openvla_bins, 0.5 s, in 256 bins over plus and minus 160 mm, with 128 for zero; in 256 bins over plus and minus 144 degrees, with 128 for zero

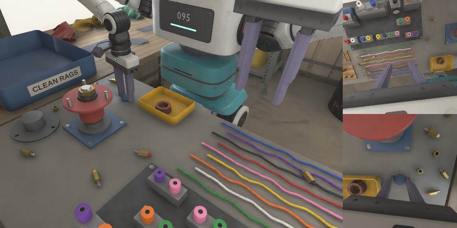R -163 -66 825, -2 78 62, -70 -46 55, 46. L 153 -44 396, -2 79 62, -77 -40 49, 56. Base. Camera 1326, 2 -79 -62

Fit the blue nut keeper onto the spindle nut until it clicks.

128 119 121 128 128 128 0 128 128 128 128 128 128 112 128 128 128
